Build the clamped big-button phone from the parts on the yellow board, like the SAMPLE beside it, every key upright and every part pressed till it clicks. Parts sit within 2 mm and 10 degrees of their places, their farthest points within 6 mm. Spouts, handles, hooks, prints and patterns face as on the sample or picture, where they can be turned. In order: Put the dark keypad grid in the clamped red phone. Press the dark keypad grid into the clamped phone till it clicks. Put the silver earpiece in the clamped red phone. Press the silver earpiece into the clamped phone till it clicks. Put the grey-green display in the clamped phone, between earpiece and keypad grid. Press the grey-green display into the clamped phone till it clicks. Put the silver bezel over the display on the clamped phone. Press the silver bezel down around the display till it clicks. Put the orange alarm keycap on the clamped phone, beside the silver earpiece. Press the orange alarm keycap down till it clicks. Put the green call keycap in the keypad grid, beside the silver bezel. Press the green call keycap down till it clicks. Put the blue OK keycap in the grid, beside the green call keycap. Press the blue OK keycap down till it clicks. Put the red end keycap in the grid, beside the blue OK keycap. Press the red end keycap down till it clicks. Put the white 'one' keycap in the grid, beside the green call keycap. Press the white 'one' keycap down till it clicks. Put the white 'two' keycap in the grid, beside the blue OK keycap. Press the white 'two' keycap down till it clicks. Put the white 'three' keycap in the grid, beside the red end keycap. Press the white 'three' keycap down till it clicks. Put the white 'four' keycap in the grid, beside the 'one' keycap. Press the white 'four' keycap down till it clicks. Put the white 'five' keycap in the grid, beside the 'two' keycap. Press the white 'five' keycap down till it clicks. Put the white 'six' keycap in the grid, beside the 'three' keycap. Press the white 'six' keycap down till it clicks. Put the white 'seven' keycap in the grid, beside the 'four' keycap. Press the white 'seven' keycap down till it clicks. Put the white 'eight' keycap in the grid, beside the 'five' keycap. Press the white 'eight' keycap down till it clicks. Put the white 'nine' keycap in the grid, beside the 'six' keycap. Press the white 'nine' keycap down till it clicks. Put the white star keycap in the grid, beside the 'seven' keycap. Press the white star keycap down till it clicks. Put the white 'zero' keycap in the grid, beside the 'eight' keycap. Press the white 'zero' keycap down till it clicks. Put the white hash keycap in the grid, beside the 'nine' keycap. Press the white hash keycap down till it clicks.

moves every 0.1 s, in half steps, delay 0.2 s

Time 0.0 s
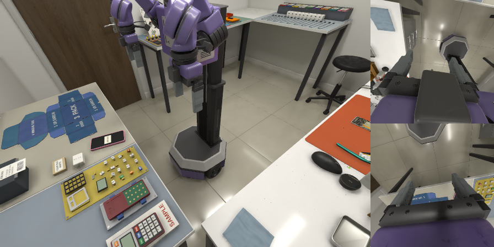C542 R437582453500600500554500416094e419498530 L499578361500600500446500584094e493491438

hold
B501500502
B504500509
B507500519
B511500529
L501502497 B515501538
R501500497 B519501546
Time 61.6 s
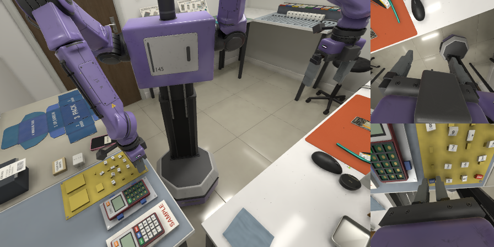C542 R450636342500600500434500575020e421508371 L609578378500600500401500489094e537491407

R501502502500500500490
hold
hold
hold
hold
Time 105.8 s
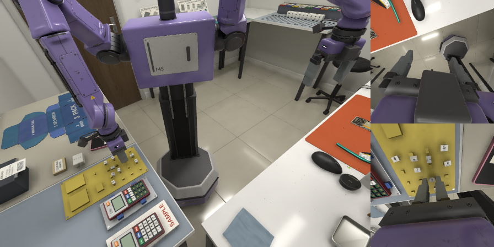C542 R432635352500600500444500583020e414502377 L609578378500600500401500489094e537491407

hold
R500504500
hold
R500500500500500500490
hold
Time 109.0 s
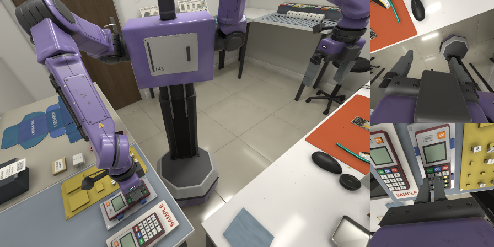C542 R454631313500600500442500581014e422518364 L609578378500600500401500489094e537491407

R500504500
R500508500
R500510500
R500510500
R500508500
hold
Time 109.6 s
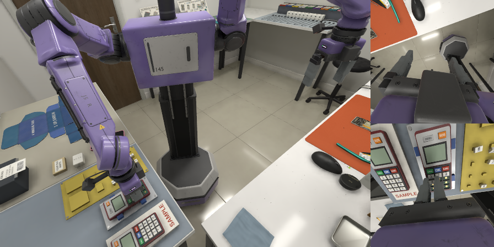C542 R454632313500600500442500581014e422519364 L609578378500600500401500489094e537491407

hold
hold
R499500498
hold
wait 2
R500500500
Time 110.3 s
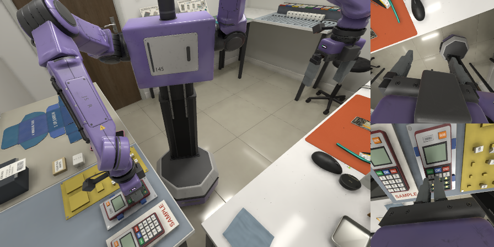C542 R454632313500600500442500581014e422519364 L609578378500600500401500489094e537491407

hold
hold
hold
R500500500500500500510
R500500500500500500506
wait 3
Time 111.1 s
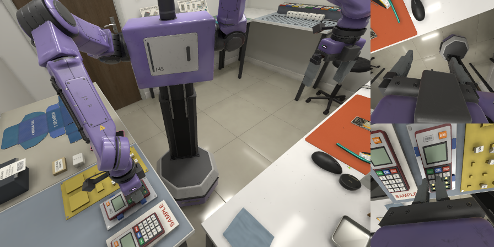C542 R454632313500600500442500581020e422519364 L609578378500600500401500489094e537491407

R500496500
R498492501
R495488507
R487492520
R485502523
R488516517
R495528507
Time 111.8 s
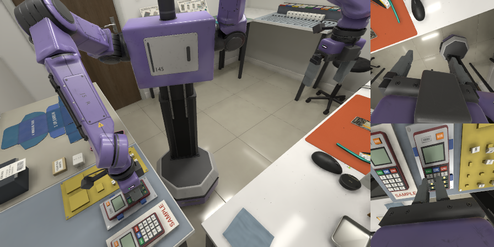C542 R453631315500600500442500581020e421517365 L609578378500600500401500489094e537491407

R499540503
R499542503
R499542503
hold
hold
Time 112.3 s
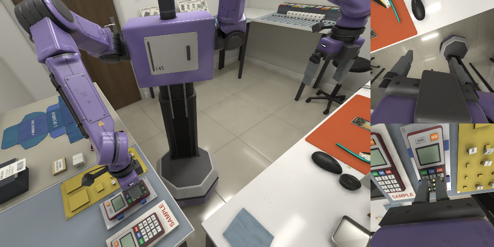C542 R452632316500600498442502581020e421517365 L609578379500600499401500489094e537490407

hold
R498536501
R498510501
R497484504
R487474513
R469472528502504499500
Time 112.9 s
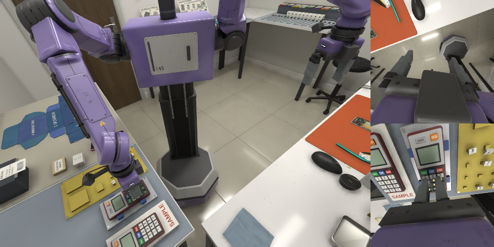C542 R452632316499600498442501581020e420517365 L609578379500600500401500489094e537491407

R445476552500506500500
R424488568500510500500e456456537
R408496581500510500500e451454544
R396502587502512499500e446454549
R390502594502512499500
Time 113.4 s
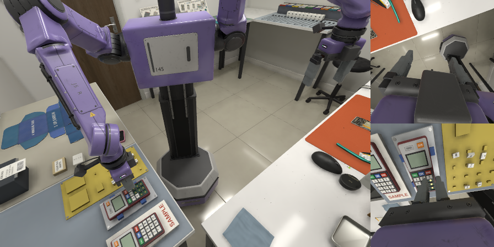C542 R444628324500600499445500583020e413509371 L609578378500600500401500489094e537491407

R389500597502514499500
R398500592500512500500
R409502583500512500500
R428514562
R448526544501506502500
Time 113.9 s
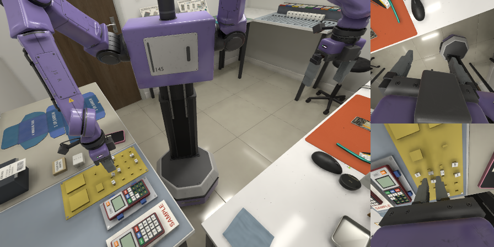C542 R422628342501600499452501588020e402501382 L609578378500600500401500489094e537490407

R469532527
R483528515
R492518506
hold
hold
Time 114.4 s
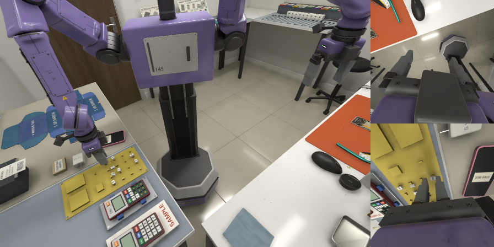C542 R414633350500600500455500589020e400502382 L609578378500600500401500489094e537490407

hold
hold
R500508500
R500516500
R500518500
R502514499
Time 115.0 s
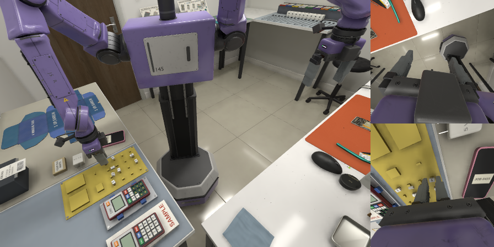C542 R413634350500600500455500589020e401503381 L609578378500600500401500489094e537490407

R500508500
hold
hold
R500500500500502500490
hold
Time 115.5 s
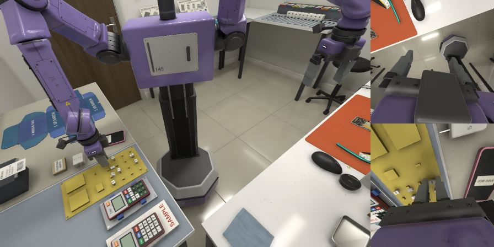C542 R413637350500600500455500589020e401504379 L609578378500600500401500489094e537490407

hold
hold
hold
R501500502500500500496
R501500502500500500505
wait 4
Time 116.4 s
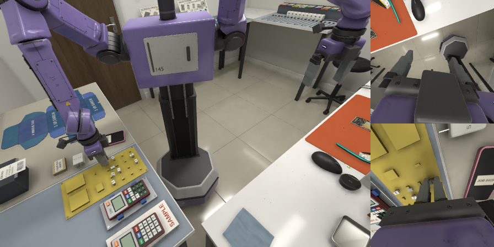C542 R413637350500600500456500590014e401504379 L609578378500600500401500489094e537490407

R500486500
R501472497
R514458488500498500500
R530456474500496500500
R553462454500492500500
R574470437502490499500e529506481
R593482421502488499500e542518464
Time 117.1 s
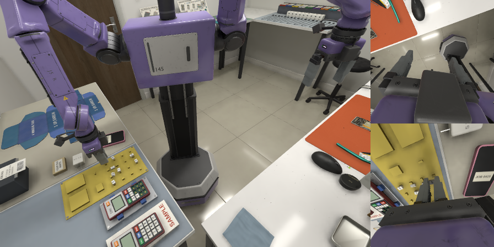C542 R416631348500600500455500589014e401501383 L608578378500600500401500489094e537491407

R604492413500488500500
R611498408499488498500
R611500408499488498500
R604500413499488498500
R592500424499488498500
